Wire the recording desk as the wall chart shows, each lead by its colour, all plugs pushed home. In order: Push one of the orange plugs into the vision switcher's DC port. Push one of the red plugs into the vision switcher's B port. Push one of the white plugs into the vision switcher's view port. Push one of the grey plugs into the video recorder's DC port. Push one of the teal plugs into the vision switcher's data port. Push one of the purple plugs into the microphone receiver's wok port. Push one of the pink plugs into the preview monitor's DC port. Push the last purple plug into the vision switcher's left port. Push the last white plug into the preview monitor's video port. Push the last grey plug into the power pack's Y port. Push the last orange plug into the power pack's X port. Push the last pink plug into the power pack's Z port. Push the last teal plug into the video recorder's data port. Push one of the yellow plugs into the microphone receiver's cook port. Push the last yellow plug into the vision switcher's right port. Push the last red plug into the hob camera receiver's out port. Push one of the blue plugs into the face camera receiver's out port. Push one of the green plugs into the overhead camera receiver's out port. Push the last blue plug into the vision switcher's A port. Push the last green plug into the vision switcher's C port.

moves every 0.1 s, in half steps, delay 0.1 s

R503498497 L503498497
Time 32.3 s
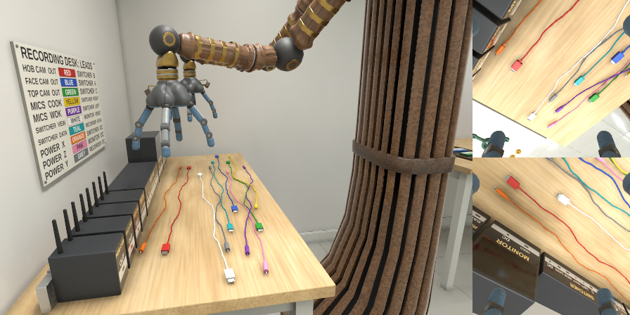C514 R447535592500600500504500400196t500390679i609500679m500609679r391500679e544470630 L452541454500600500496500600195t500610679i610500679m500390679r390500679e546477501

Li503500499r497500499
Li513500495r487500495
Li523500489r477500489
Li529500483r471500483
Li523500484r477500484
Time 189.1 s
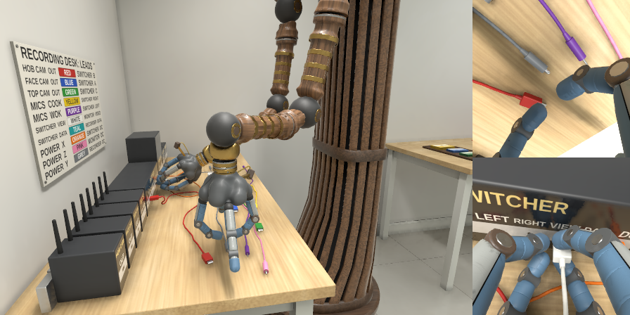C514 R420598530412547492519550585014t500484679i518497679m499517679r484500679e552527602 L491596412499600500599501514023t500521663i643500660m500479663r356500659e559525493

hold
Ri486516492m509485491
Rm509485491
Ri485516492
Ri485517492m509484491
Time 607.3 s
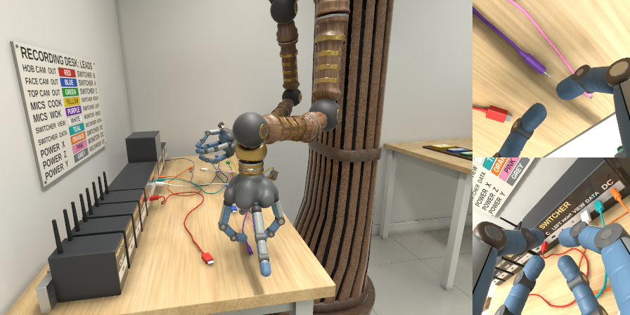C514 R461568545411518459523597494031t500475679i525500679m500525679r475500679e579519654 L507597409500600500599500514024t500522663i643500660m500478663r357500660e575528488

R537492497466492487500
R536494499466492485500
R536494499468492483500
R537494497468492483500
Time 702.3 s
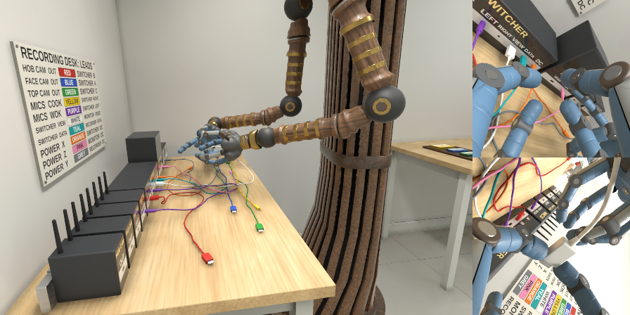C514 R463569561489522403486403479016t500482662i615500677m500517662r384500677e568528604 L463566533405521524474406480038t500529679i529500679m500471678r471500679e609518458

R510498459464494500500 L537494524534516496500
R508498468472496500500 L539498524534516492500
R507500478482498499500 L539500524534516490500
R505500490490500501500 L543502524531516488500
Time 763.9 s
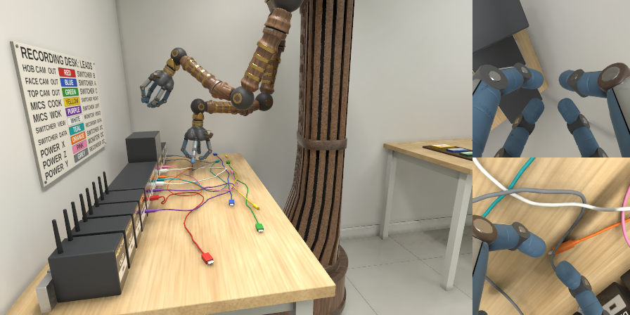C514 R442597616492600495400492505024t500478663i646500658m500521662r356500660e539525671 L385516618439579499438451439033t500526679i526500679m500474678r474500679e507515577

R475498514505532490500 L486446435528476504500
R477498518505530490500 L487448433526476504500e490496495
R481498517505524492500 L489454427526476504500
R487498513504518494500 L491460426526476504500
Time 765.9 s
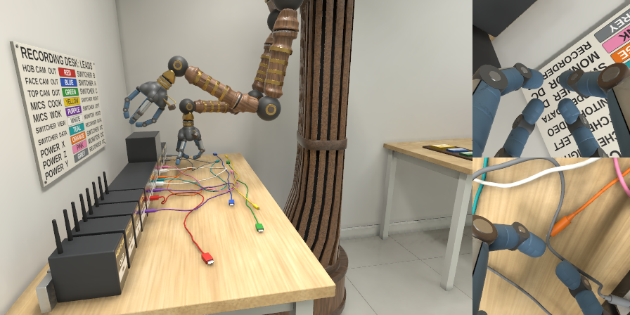C514 R436597621500600500405500531024t500478663i646500658m500521662r356500660e529522669 L396534537433573486528508404033t500526679i526500679m500474678r474500679e536526558

L567576479514480493500
L571574487518480493500
L574572495519480491500
L578570501521480491500
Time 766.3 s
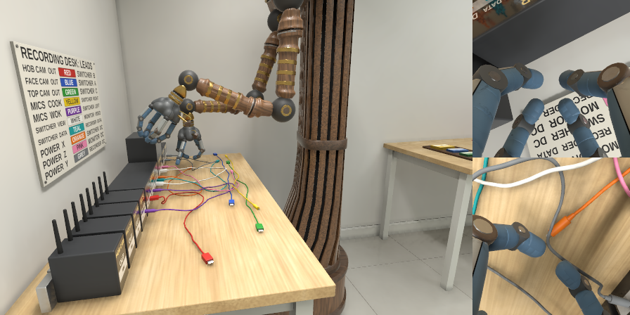C514 R436597621500600500405500531024t500478663i646500658m500521662r356500660e528522669 L413553532440578485545518413033t500526679i526500679m500474678r474500679e555528555

L581564509523480490500
L583560514525480488500
L586554520527480488500
L586552526527478488500e559492488
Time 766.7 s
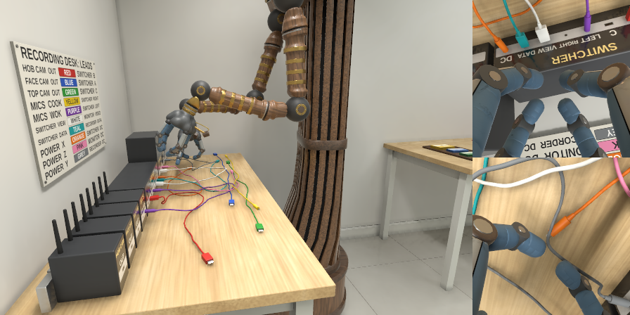C514 R436597621500600500405500531024t500478663i646500658m500521662r356500660e528522669 L431567535448585492560530426033t500526679i526500679m500474678r474500679e569527553

L584546532527478486500
L578540533525480486500
L562528528521484489500
L544518521516490493500
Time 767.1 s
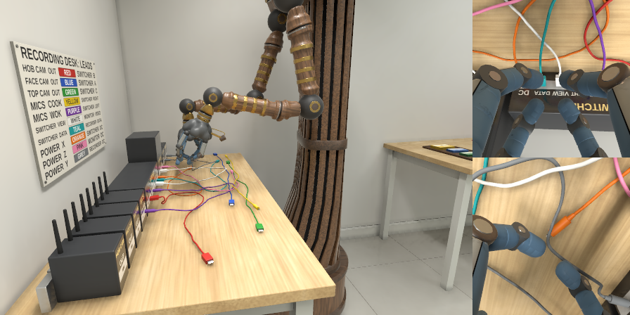C514 R436597621500600500405500531024t500478663i646500658m500521662r356500660e528522669 L447577542456590500573536442033t500526679i526500679m500474678r474500679e582525552

L523508512508496495500
hold
hold
hold
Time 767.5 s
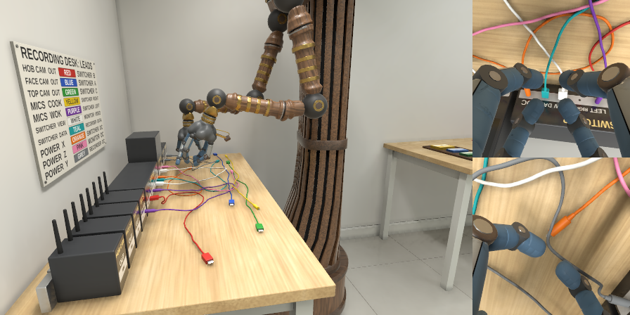C514 R436597621500600500405500531024t500478663i646500658m500521662r356500660e528522669 L450578543458591503575537445033t500526679i526500679m500474678r474500679e583525552

hold
hold
L502498504
R502498504
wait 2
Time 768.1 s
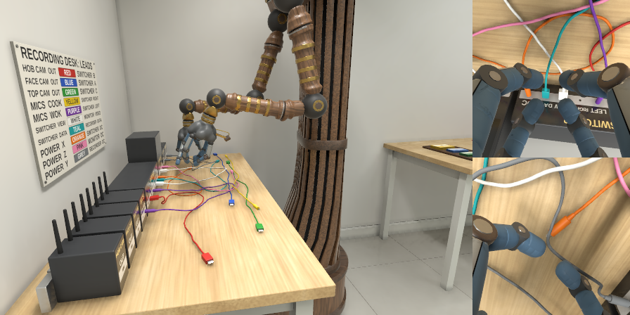C514 R436596621500600500405500531024t500478663i646500658m500521662r356500660e528522669 L450578543458591503575536445033t500526679i526500679m500474678r474500679e583525552

hold
R500504494500492500500t500502499m500498499r498500498
R497510484500480500500t500504498i495500505m500495498r501500501
R494516476500472500500t500501499i499500500m500499499r498500498
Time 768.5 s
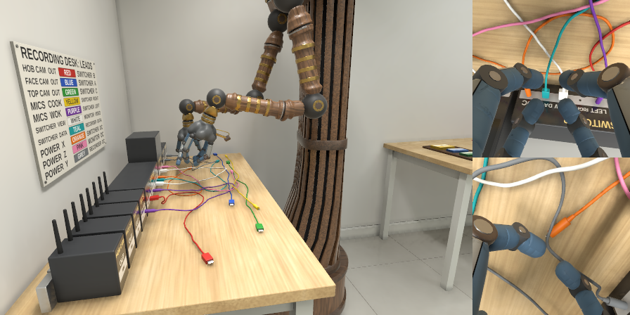C514 R436598619501600501403500524021t500480662i645500658m500520662r357500660e527521668 L450578543458591503575536445033t500526679i526500679m500474678r474500679e583525552

R492518472500466500500t500499501i501500499m500501501r497500497
R492518470498464502500
R494520474498466502500r496500496
R495522482498476502500
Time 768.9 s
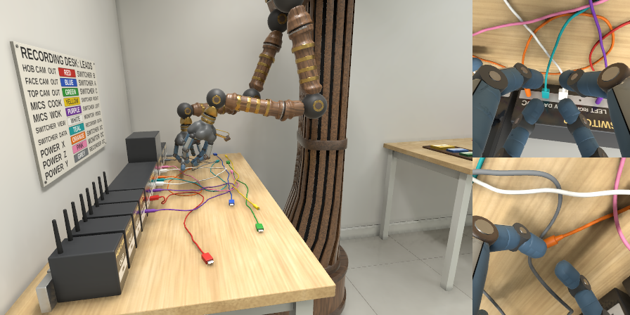C514 R434602613500600501400500501022t500479663i646500657m500520662r357500660e523520667 L450578543458591503575536445033t500526679i526500679m500474678r474500679e583525552

R499524492498488500500
R502522498
R502518502
R502514502
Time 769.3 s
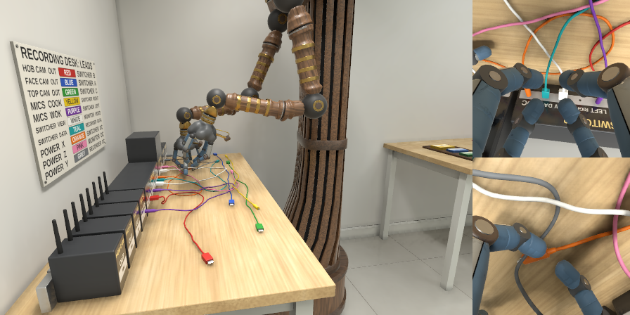C514 R433608612500600500400500493022t500479663i646500657m500520663r357500660e521519666 L450578543458591503575536445033t500526679i526500679m500474678r474500679e583525552

R502512502
R502506502
R502502502t500498500m500503500
R504502504t500497500
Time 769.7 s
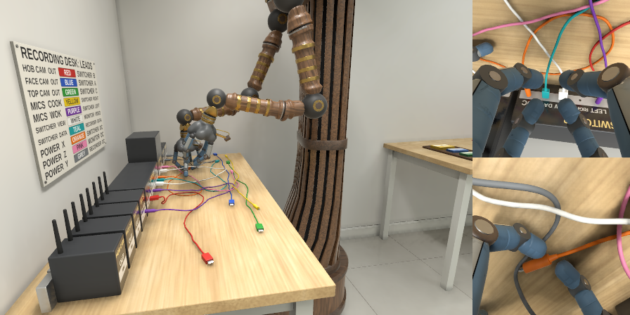C514 R433609612500600500400500493022t500479662i646500657m500521663r357500660e520518665 L450578543458591503575536445033t500526679i526500679m500474678r474500679e583525552

R506502504t500495501m500503500
R510500505t500494502m500503501
R513500507t500493503m500503501r497500497
R513500507t500491502m500504500
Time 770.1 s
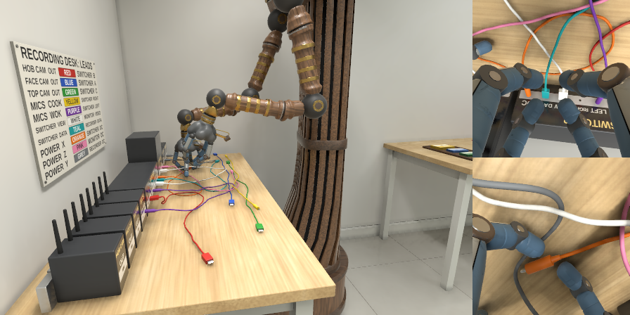C514 R435609612500600500400500493030t500475662i646500657m500525663r357500660e522519666 L450578543458591503575536445033t500526679i526500679m500474678r474500679e583525552

R512500505r496500496
R512502505t500491502m500505499
R510502505t500493502m500504500r497500497
R510500505t500491502m500505500
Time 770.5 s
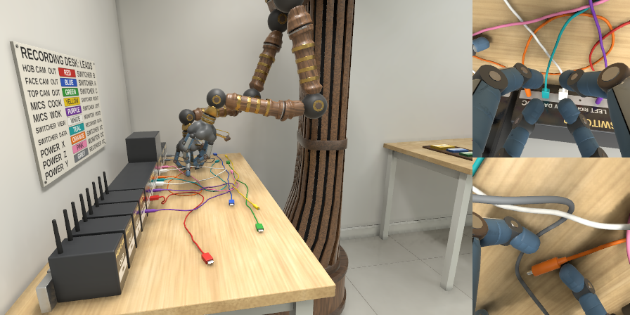C514 R436609613500600500400500493040t500469662i646500657m500529662r357500661e524520667 L450578543458591503575536445033t500526679i526500679m500474678r474500679e583525552

R511500507t500492503
R508502505r497500497
R506500504t500501502m500497500r496500496
R506494502t500509501m500491500
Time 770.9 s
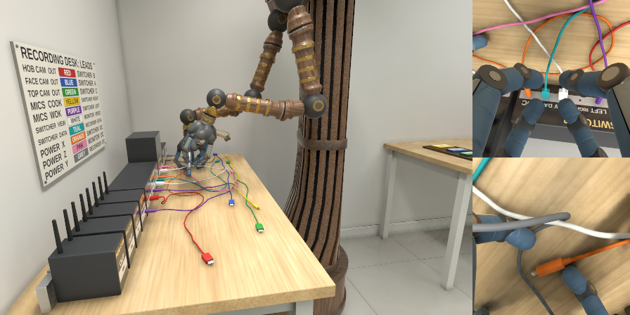C514 R437609614500600500400500493049t500464662i646500657m500533663r359500662e525520667 L450578543458591503575536445033t500526679i526500679m500474678r474500679e583525552

R504484502t500508500m500496500
R502470504t500503498i498500502m500498498r496500496
R502462504500502500500t500503500i500500501m500498500r495500495
R503466512500512500500t500505501m500496501
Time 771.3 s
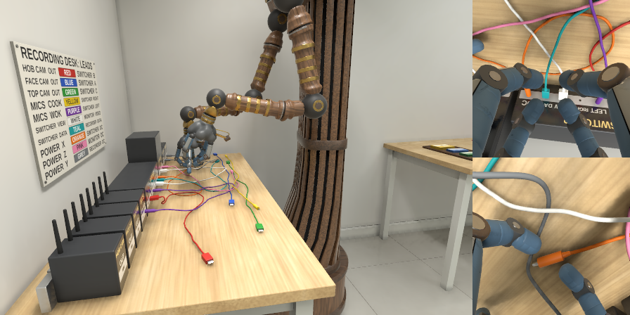C514 R438605614500600500400500493036t500471662i645500658m500527662r360500663e526521667 L450578543458591503575536445033t500526679i526500679m500474678r474500679e583525552

R501474520500526500500t500504501
R502480526500532500500t500504500m500496500
R502484528500534500500t500503498m500496497r495500496
R504486526502534500500t500502500m500499500r494500495
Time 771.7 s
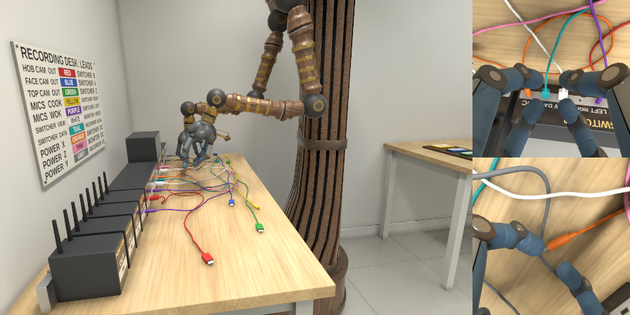C514 R438599618500600500401500512027t500477663i644500659m500523663r360500663e529522669 L450578543458591503575536445033t500526679i526500679m500474678r474500679e583525552

R504484526502532500500t500501499i501500499m500497499r495500496
R501486520500524500500t500500501i502500498m500500501r497500497
R501490514500516500500
R503496508500510500500i503500497
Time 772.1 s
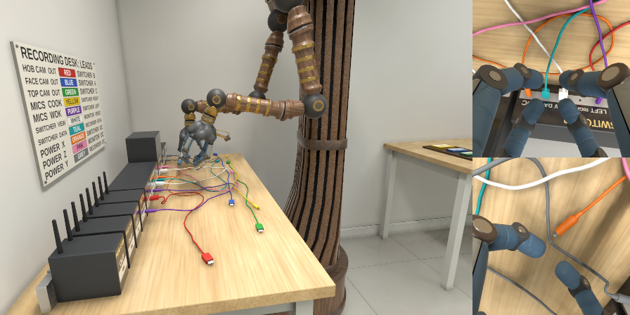C514 R438597623500600500406500533023t500478663i644500660m500521662r355500658e531523670 L450578543458591503575536445033t500526679i526500679m500474678r474500679e583525552

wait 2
R502498502
R500500500t500502500i502500498m500499501
R498512494500498500500t500502499m500498499r501500501
R493526488500496500500t500502500m500499500r499500500
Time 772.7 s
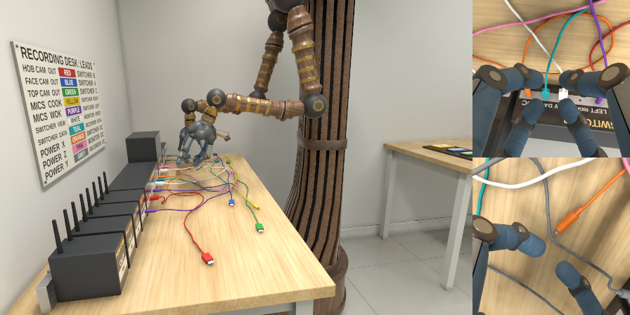C514 R438597623500600500407500536023t500478663i643500660m500521663r354500658e531523670 L450578543458591503575536445033t500526679i526500679m500474678r474500679e583525552

R489538485500496500500i504500496
R489542483
R495538488500498500500
R500528496i505500496
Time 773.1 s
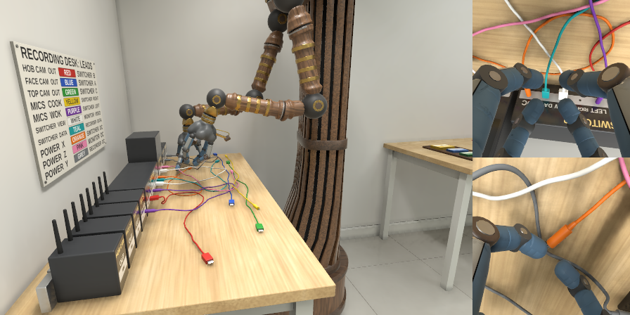C514 R435605620501600500406500534020t500480663i643500661m500520663r354500658e527521668 L450578543458591503575536445033t500526679i526500679m500474678r474500679e583525552

R502522502
R504516502i503500497
R504508502
R504508502t500502499i498500501m500498499r500500499
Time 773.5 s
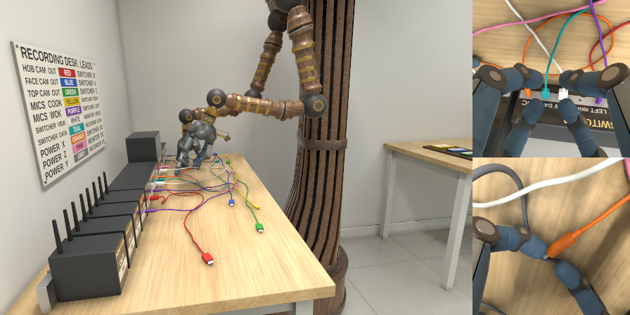C514 R435609619500600501406500533020t500480663i646500657m500520662r355500658e525520667 L450578543458591503575537445033t500526679i526500679m500474678r474500679e583525552

Rt500504498i493500506m500495498r503500503
Ri492500506m500495498r508500506
Ri492500506r509500507
R508504501500500500500i492500506r508500506
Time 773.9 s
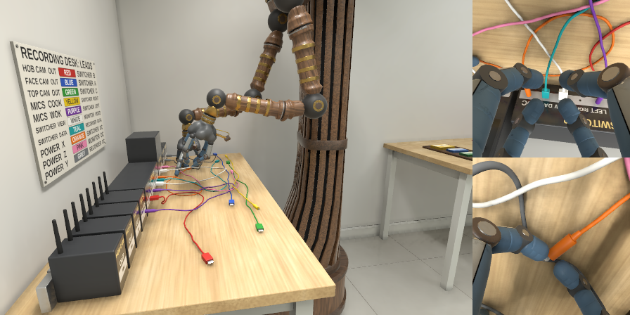C514 R434610619500600500406500533014t500484661i642500661m499517660r361500664e525521667 L450578543458591503575536445033t500526679i526500679m500474678r474500679e583525552

R508504501t500501500i492500506m501497500r508500506
hold
Rt500501500i492500506m500497499r508500506
R506502502t500501500r508500506
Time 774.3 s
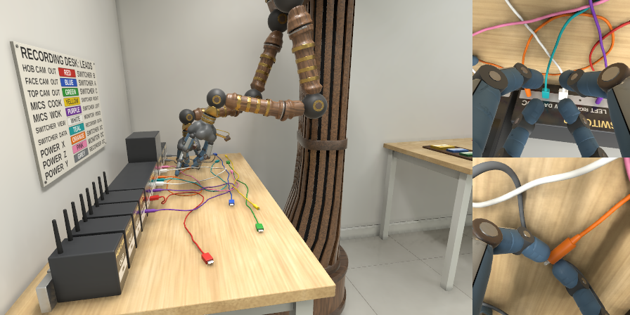C514 R435610619500600500406499533012t500485661i640500662m500516661r363500665e525521667 L450578543458591503575537445033t500526679i526500679m500474678r474500679e583525552

R506496502t500501500m500497499
R504488502t500502500i492500506
R504484502i492499506m501498499
R504478502i492500505m501499500r502499501
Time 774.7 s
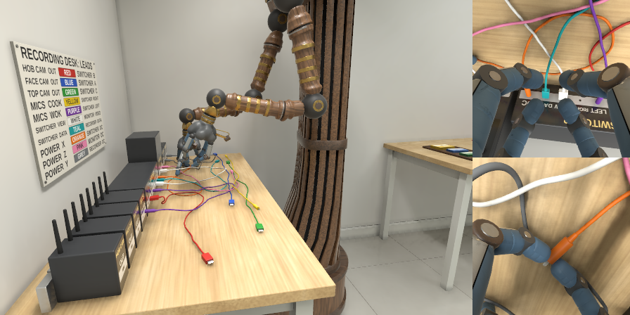C514 R435608619500600500406500533008t500486661i634500667m499514660r370501670e526521668 L450578543458591503575536445033t500526679i526500679m500474678r474500679e583525552

R502470502i492500505m500498500r499499499
R500466502t500501499i492500505m500498499
R500464502t500502499i492500505m500497499r497500498
R502472502i492500504
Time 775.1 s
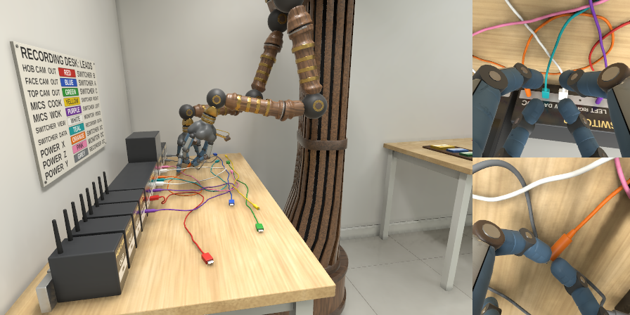C514 R435603619500600500406500533007t500486661i626500672m500513660r374500673e527521668 L450578543458591503575536445033t500526679i526500679m500474678r474500679e583525552

Rr497500498
Ri496500502
Ri497500501m500497498
hold
R504494502500496504500t500504497i499500500m500494496
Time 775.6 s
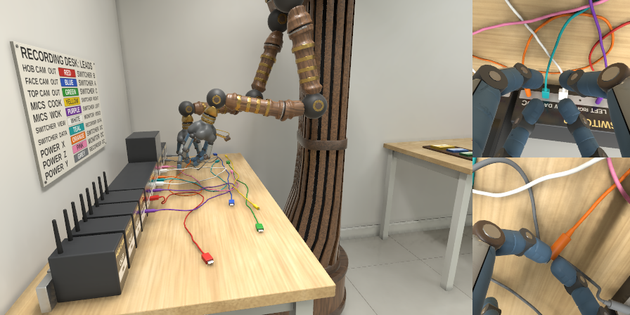C514 R435599619500600500406500533007t500487661i617500676m500513661r373500673e527521668 L450578543458591503575536445033t500526679i526500679m500474678r474500679e583525552

R506486504501490510500t500505497m500493495
R510478505503482516500
R515474507503476520500i499500500
R517472507502474524500
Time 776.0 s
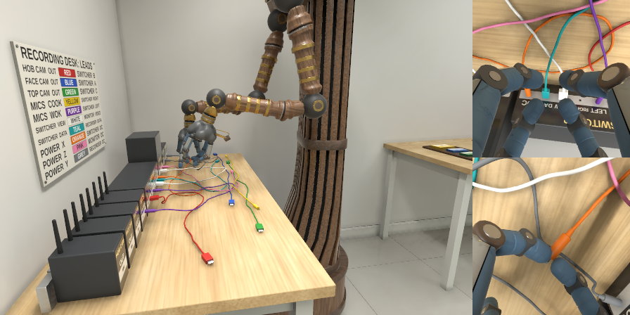C514 R436597620493600501404493526007t500487662i616500676m500513661r373500673e532523669 L450578543458591503575536445033t500526679i526500679m500474678r474500679e583525552

R515472507502474526500t500505496
R515474509502474526500
R515474509500474526500
R517474509498474524500
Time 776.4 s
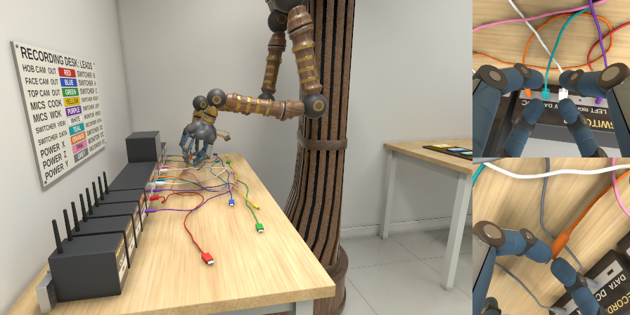C514 R438591621475597499403475506007t500487662i615500677m500513661r373500673e547527672 L450578543458591503575537445033t500526679i526500679m500474678r474500679e583525552

R517476509498472524500
R515478509496472526500
R515478509494474526500
R515478511492474525500
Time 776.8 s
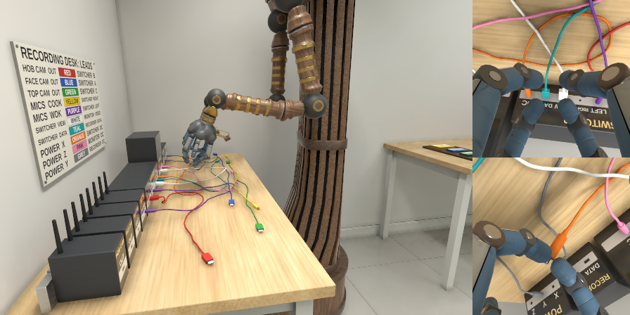C514 R440585622459591490410458487007t500487662i615500677m500513661r373500673e563528674 L450578543458591503575537445033t500526679i526500679m500474678r474500679e583525552

R515478509490474525500
R513480511490474525500
R513482511490474523500
R513482511488474523500
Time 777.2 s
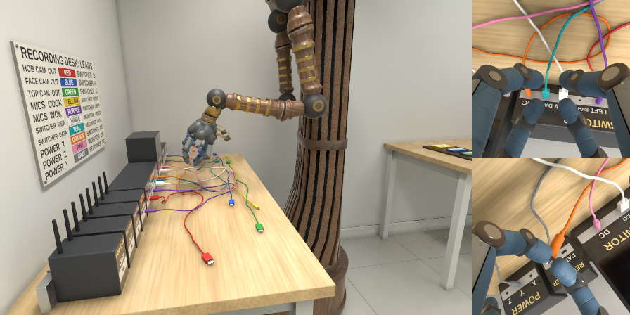C514 R443580623447581475423442473007t500487662i615500677m500513661r373500673e578527676 L450578543458591503575537445033t500526679i526500679m500474678r474500679e583525552

R515484509486474523500
R515486509483474521500e537492508
R513486511483474519500
R511486513481474519500
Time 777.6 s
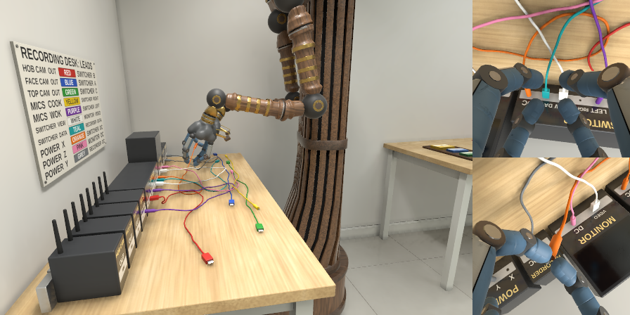C514 R445576625442569456440427466003t500488661i615500677m500511660r373500673e588526678 L450578544458591503575536445033t500526679i526500679m500474678r474500679e583525552

R513488511481474519500t500502500m500497499
R513490511479474517500t500497505i531500481m500504506r481500485
R511490509479474515500t500500504m500502506
R511490509479472515500t500502503m500500504
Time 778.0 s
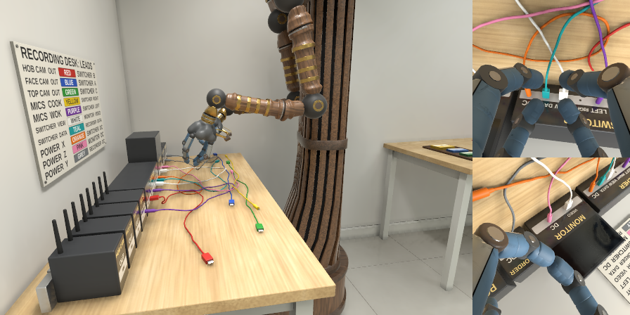C514 R448573626444553436457416467000t500491660i622500674m500508659r371500671e590525681 L450578544458591503575536445033t500526679i526500679m500474678r474500679e583525552

R511490509477472516500t500504500m500496501
R508492505481480511500t500501499m500498498
R504496502t500504497i498500502m500493495r497500498
Rt500503498i493500506m500496497r503500502
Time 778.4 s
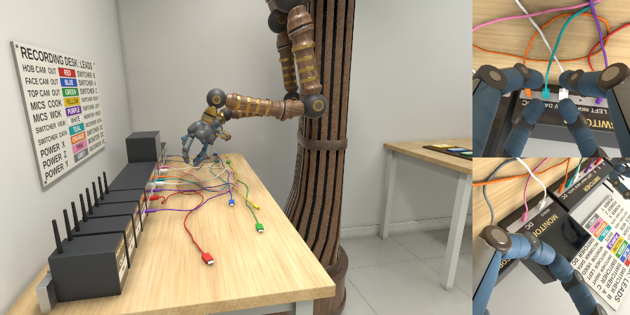C514 R449571628452537420472408474000t500492663i646500658m500509663r359500662e585526682 L450578544458591503575536445033t500526679i526500679m500474678r474500679e583525552

R504500500500498500500i493500506
Rt500502499r505500503
Ri497500502r506500504
Rr506500504
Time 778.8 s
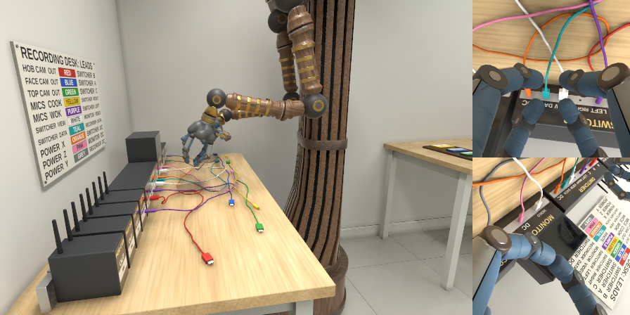C514 R450571628453536419473407474000t500492663i639500663m500508663r362500664e585526682 L450578544458591503575536445033t500526679i526500679m500474678r474500679e583525552

R498500494500504494500t500498499i501500499m500500499r502500501
R495500486499510486500t500492500i505500496m500507500r494500496
R490500477499514478500t500487500i508500494m500513500r489500492
R486498471498518472500t500488501i507500494m500513501r490500492
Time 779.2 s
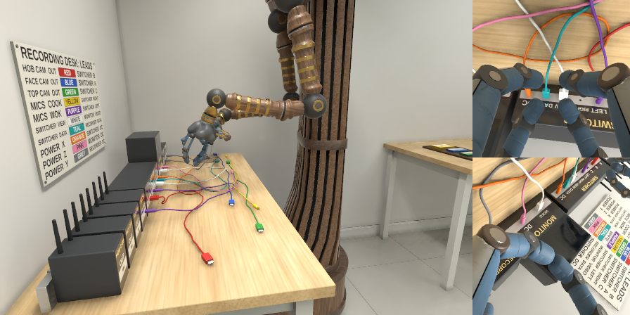C514 R449571626453538420467409476000t500489662i639500663m500509662r365500666e585526682 L450578544458591503575536445033t500526679i526500679m500474678r474500679e583525552

R486498467500516470500t500493500m500508501r493500494
R486500465504514468500t500498500i502500498
R490506467510508469500i503500497
R494512472518502469500
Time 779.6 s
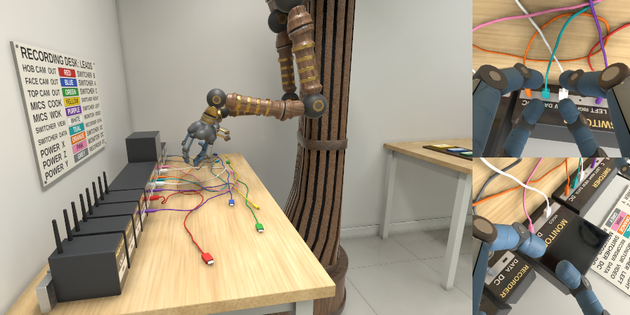C514 R445572619454549426445419481024t500478663i644500660m500521663r355500658e581527681 L450578544458591503575536445033t500526679i526500679m500474678r474500679e583525552

R497514484522500470500
R500518494524498472500
R504522500524498472500
R504524506524500472500
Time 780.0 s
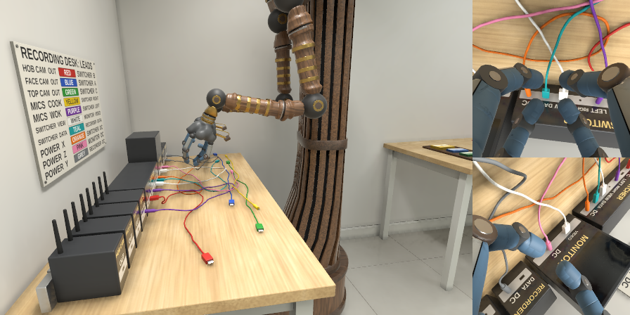C514 R445577616468570437427439470024t500478663i644500660m500522663r354500658e569528679 L450578544458591503575536445033t500526679i526500679m500474678r474500679e583525552

R503524512524504472500
R503524516524510472500
R503522520524514474500
R503520522522516474500
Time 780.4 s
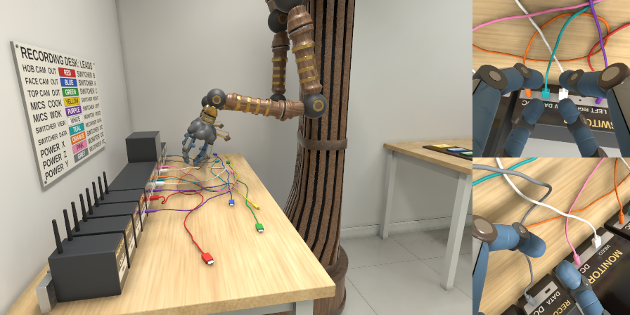C514 R446583619481585452415461465024t500478663i644500660m500522663r354500658e560528677 L450578544458591503575536445033t500526679i526500679m500474678r474500679e583525552

R503520522522520476500
R502520524521522479500
R502520524519524481500
R502518524519526483500
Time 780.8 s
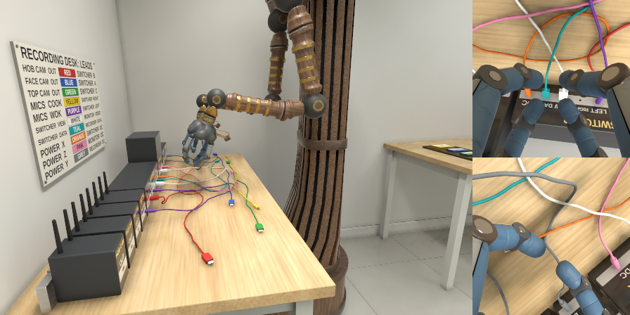C514 R446588624489593466406480474024t500478663i644500660m500522663r354500657e554528675 L450578543458591503575536445033t500526679i526500679m500474678r474500679e583525552

R502516524519528485500
R500516526519528487500
R500516528519528489500
R498514526517530491500
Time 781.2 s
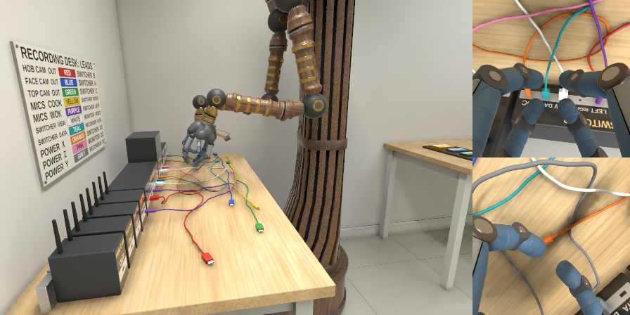C514 R446592630495598481400494492024t500478663i644500660m500522663r354500657e549527674 L450578543458591503575536445033t500526679i526500679m500474678r474500679e583525552

R500514526518530493500
R500514528518530495500
R500510524514526495500
R499506516510518497500
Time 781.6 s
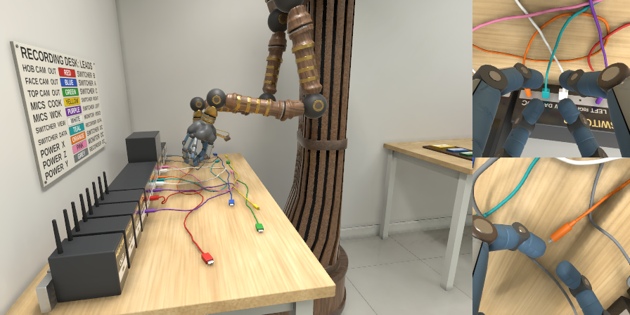C514 R446596636499600495401499515024t500478663i644500660m500522663r354500657e546526672 L450578543458591503575536445033t500526679i526500679m500474678r474500679e583525552

R501502510506510500500
hold
hold
R500514494500496500500
